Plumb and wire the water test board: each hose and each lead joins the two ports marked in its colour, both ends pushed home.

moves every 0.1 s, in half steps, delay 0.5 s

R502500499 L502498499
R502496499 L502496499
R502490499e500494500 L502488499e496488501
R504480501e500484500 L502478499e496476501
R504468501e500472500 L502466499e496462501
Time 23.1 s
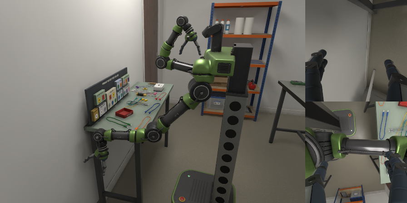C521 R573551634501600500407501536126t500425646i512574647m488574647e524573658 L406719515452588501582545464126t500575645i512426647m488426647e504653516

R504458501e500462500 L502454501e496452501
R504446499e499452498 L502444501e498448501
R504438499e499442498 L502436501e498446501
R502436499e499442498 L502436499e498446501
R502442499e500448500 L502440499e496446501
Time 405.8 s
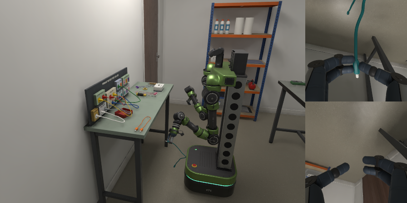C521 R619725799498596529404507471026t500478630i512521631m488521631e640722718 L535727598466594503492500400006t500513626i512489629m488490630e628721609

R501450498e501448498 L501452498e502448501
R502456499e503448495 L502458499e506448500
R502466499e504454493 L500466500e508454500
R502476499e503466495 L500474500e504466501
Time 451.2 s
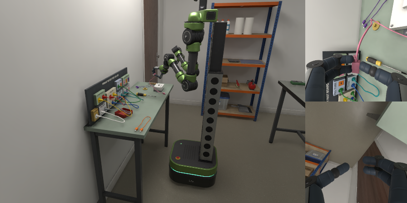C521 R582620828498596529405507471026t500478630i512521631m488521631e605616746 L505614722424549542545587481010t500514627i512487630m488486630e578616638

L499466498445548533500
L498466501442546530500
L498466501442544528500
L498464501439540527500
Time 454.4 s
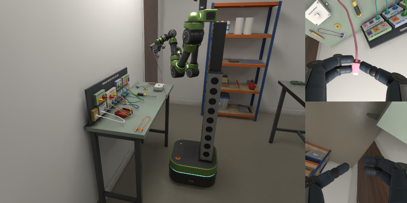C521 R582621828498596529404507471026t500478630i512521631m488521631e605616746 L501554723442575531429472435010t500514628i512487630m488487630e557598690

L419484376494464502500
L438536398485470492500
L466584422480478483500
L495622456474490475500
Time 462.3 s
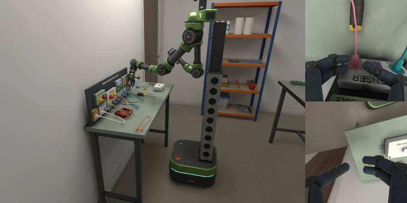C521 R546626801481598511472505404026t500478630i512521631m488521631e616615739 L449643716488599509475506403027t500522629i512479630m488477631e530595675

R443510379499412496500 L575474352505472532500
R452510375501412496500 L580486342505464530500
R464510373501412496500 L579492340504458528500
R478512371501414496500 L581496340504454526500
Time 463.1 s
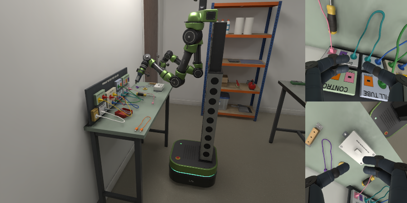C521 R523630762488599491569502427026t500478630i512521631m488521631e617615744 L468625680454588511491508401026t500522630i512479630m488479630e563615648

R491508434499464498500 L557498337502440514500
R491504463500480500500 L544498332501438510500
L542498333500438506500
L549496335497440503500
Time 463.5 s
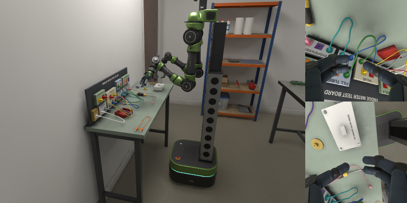C521 R521632743495599489593501464026t500478630i512521631m488521631e617615746 L479624656442581501514511402026t500522630i512479630m488479630e578616638

L562496337495444497500
L574494342492448494500
L582490356490452488500
L590486377490456482500
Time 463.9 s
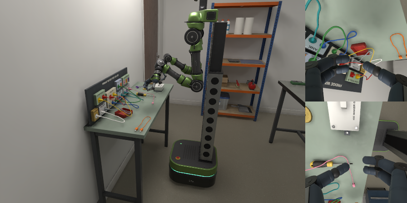C521 R520633729499599489599500490026t500478630i512521631m488521631e614616747 L490624624438576479549516414026t500522630i512479630m488479630e593615636

L586486403492462481500
L571486431498466480500
L549490456502476485500
L527494477
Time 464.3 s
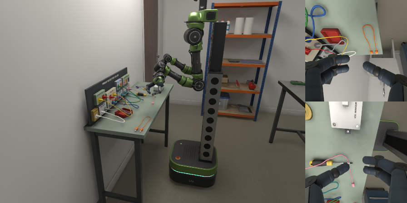C521 R520633729499599489600500491026t500478630i512521631m488521631e614616747 L501623596449576459574514434026t500522630i512479630m488479630e593615641

L512498490501494496500
hold
hold
hold
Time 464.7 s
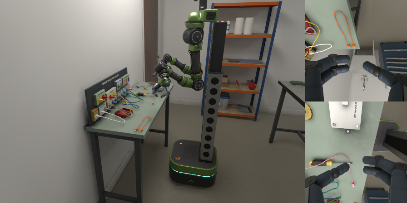C521 R520633729499599489600500491026t500478630i512521631m488521631e614616747 L514621581466578448586504450026t500522630i512479630m488479630e591615643

hold
hold
hold
hold
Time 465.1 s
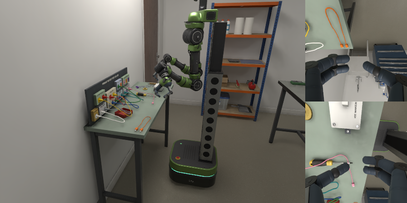C521 R520633729499599489600500490026t500478630i512521631m488521631e614616747 L517621578472580447589501455026t500522630i512479630m488479630e588615643

L504500501
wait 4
B500506500
B500516500
B500528500
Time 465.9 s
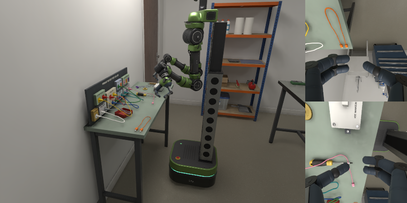C521 R520633729499599489600500490026t500478630i512521631m488521631e614616747 L517621578473580447589501455026t500522630i512479630m488479630e588615643

L499504490 B501538500
B501547499
B501554499
B501559499
B501560500
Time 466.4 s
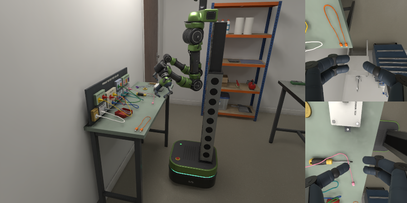C521 R519634726499599488600500490026t500478630i512521631m488521631e613616744 L517620575472580446589501455026t500522630i512479630m488479630e588615640

B500560500
B500558499
B501554499
B501547500
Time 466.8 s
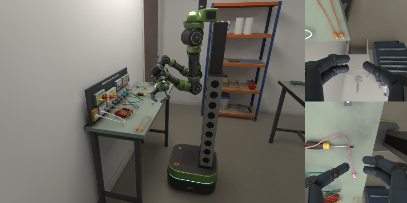C521 R512633701499599489600500490026t500478630i512521631m488521631e606616719 L509621550472580447589501455026t500522630i512479630m488479630e580615614

B500539500
B500529500
B500518500
B500507500
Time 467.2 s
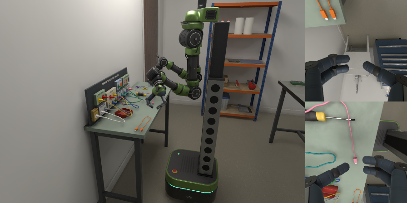C521 R506633676499599489600500490026t500478630i512521631m488521631e600616694 L502621524472580447589501455026t500522630i512479630m488479630e573615590

hold
hold
hold
hold
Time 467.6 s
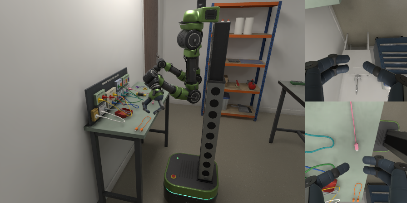C521 R502633662499599489600500490026t500478630i512521631m488521631e597616681 L499621511472580447589501455026t500522630i512479630m488479630e570615577

hold
hold
hold
hold
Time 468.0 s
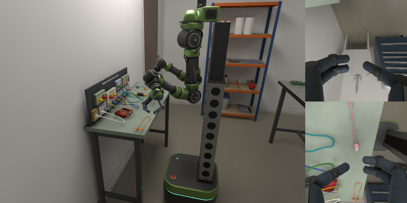C521 R502633664499599489600500490026t500478630i512521631m488521631e596616681 L499620512472580447589501455026t500522630i512479630m488479630e570615577

hold
R502526501
R502554499
R504590499
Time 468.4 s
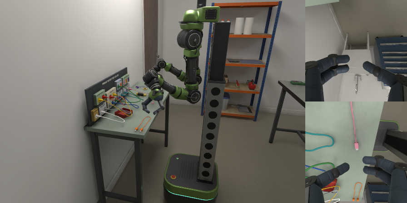C521 R502633663499599489600500490026t500478630i512521631m488521631e596616681 L499621511472580447589501455026t500522630i512479630m488479630e570615576

R504610501
R504608501
R504588501
R502554501
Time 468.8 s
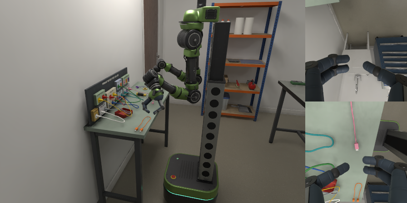C521 R502636663499599489600500490026t500478630i512521631m488521631e597616681 L499621512472580447589501455026t500522630i512479630m488479630e570615576

hold
hold
R502500499
hold
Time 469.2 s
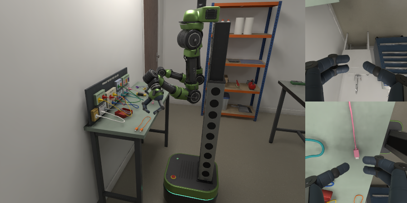C521 R502655663499599489600500490026t500478630i512521631m488521631e604615682 L499621512472580447589501455026t500522630i512479630m488479630e570615576

hold
R501516498498496501500
R503534495498492501500
R503546495
R501546498
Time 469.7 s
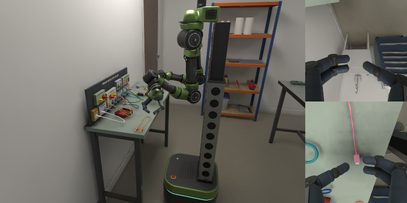C521 R502658663499599489600500490026t500478630i512521631m488521631e604614682 L499621512472580447589501455026t500522630i512479630m488479630e570615576

R502538499
R502528499
R502516501
hold
hold
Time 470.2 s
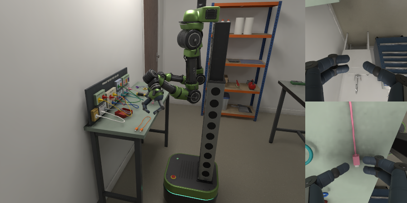C521 R502664662499599488600500493026t500478630i512521631m488521631e605614682 L499621512472580447589501455026t500522630i512479630m488479630e570615576

hold
Rt500505500i500495500m500495500
hold
Rt500505500i500495500m500495500
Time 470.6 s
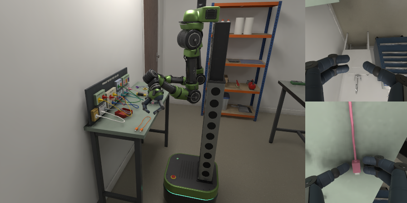C521 R502668662499599488600500494026t500478629i512521630m488521631e605614682 L499621512472580447589501455026t500522630i512479630m488479630e570615576

Rt500504500i500495500m500495500
Rt500504501m500495500
R502502499t500501499i500499499m500499499
Rt500505496i500496498m500496497
Rt500510493i500493496m500493495
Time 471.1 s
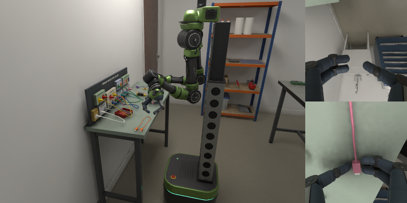C521 R502668662499599488600500494017t500482629i512517630m488517631e605614682 L499621512472580447589501455026t500522630i512479630m488479630e570615576

Rt500509495
Rt500506497i500495498m500495497
Rt500505498m500495498
hold
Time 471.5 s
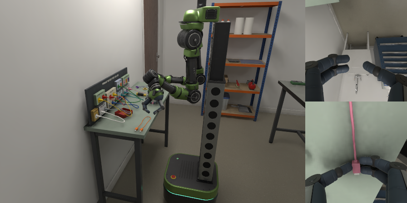C521 R502668662499599488600500494013t500485629i512514630m488515631e605614682 L499621512472580447589501455026t500522630i512479630m488479630e570615576

R502492499
R502478501
R502444501
R502400499
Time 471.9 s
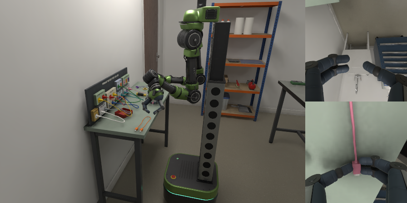C521 R502669662499599488600500493010t500487627i512514629m488514630e605614682 L499621512472580447589501455026t500522630i512479630m488479630e570615576

R502394499
R502426499t500506497i500494497m500494497
Rt500508497i500493497m500493497
Rt500506498i500494498m500494498
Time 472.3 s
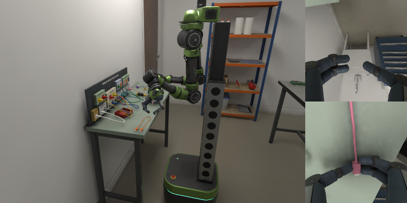C521 R502667662499599488600500493011t500486627i512514630m488514630e605614682 L499621512472580447589501455026t500522630i512479630m488479630e570615576

hold
Ri500494497m500494497
R501494502
R495474504
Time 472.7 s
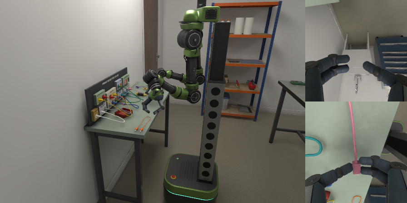C521 R502652662499599488600500493011t500486627i512514630m488514630e604615682 L499621512472580447589501455026t500522630i512479630m488479630e570615576

R486450508500506500500
R461432524502528499500
R438424537501554498500
R424432546501574498500
R420442547499584498500
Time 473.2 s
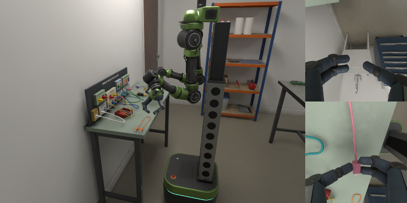C521 R502651662499599488600500494011t500486628i512514630m488514630e603615682 L499621512472580447589501455026t500522630i512479630m488479630e570615576

R424454546499588498500
R428462545499590496500t500507496i500493496m500493496
R430468544499590496500t500508496i500492496m500492496
R430470544499588496500t500506497i500494496m500494497
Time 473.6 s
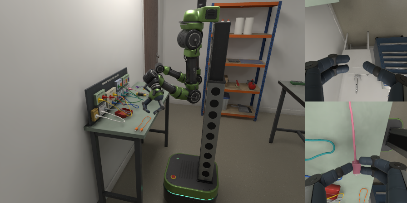C521 R497641666498599489598500480011t500486628i512514630m488514630e595616680 L499621512472580447589501455026t500522630i512479630m488479630e570615576

R428472545499588498500
R424472546500588500500t500507497i500493496m500493497
R415472551499586504500t500508496i500492496m500493496
R405476553501582510500t500509495i500491495m500492496
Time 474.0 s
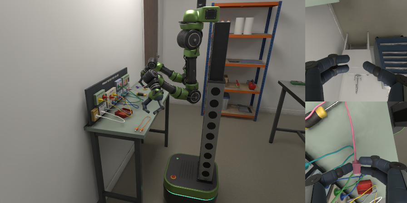C521 R483633674495599490575497434010t500486628i512514630m488514630e576615678 L499621512472580447589501455026t500522630i512479630m488479630e570615576

R400490549500570506500
R400504543498556499500t500508496
R416514532496538493500t500506497i500492496m500493497
R437516521496520493500t500508496m500492496
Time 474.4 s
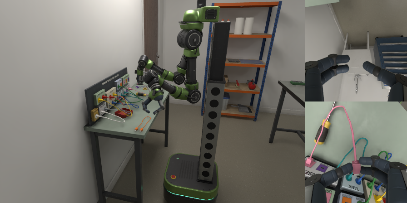C521 R470628681492599492532495405010t500486628i512514630m488514630e557611676 L499621512472580447589501455026t500522630i512479630m488479630e570615577

R466512512t500509496i500490495m500491496
R487504506499502498500t500509495
Rt500506497i500492496m500494497
Rt500506498i500493496
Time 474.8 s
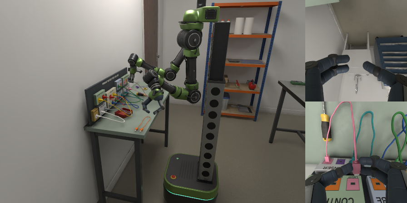C521 R453626690487599497488495401010t500487628i512514630m488514630e538602677 L499621512472580447589501455026t500522630i512479630m488479630e570615577

R502500499501500502500
Rt500506497
hold
R500498500502500499500
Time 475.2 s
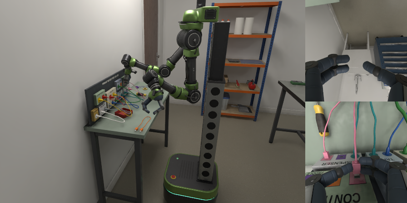C521 R444629692491599496479494402010t500487628i512514630m488514630e529596678 L499621512472580447589501455026t500522630i512479630m488479630e570615577

R498498501504502499500
R494500502506502498500
R492500502
R490498503
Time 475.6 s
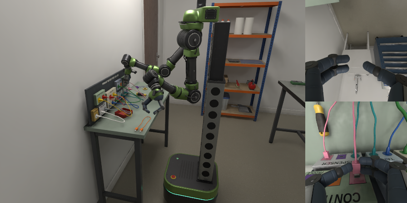C521 R444629692490599496479494402011t500486629i512514630m488514630e529596678 L499621512472580447589501455026t500522630i512479630m488479630e570615577

R490498503
R490498503
R489498505t500508496i500492495m500493496
R487498506t500509495i500491495m500492496
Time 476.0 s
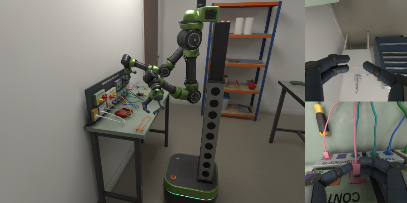C521 R443629693491600498478496402010t500486629i512514630m488514630e528595678 L499621512472580447589501455026t500522630i512479630m488479630e570615577

Rt500510495i500490495m500491496
hold
hold
hold
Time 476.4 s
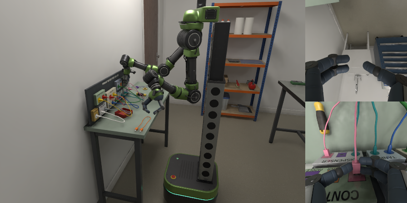C521 R442629693491600499478497402010t500486629i512514630m488514630e526594678 L499621512472580447589501455026t500522630i512479630m488479630e570615577

hold
R487498504t500511493i500488493m500490494
R481498506t500513492i500487493m500489494
R477496507
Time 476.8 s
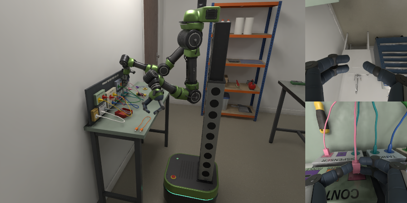C521 R441629693491600499478497402010t500486628i512514630m488513630e526593678 L499621511472580447589501455026t500522630i512479630m488479630e570615576

R475496507t500515491i500488494m500488494
R475496507t500515490m500488493
R481496506
R491498505
R501498502501502502500
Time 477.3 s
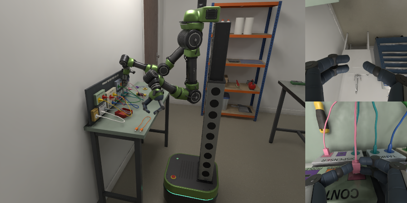C521 R441629693491600499478497402010t500487628i512514630m488513630e525592678 L499621511472580447589501455026t500522630i512479630m488479630e570615576

R504500501
R506500500
R502498501
R497498503
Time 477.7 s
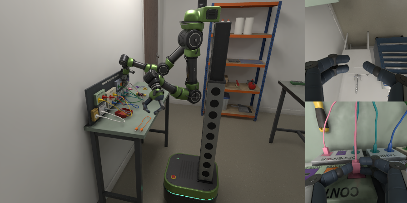C521 R440629693491600499478497402010t500487628i512514630m488513630e524592678 L499620511472580447589501455026t500522630i512479630m488479630e570615576

hold
hold
hold
hold
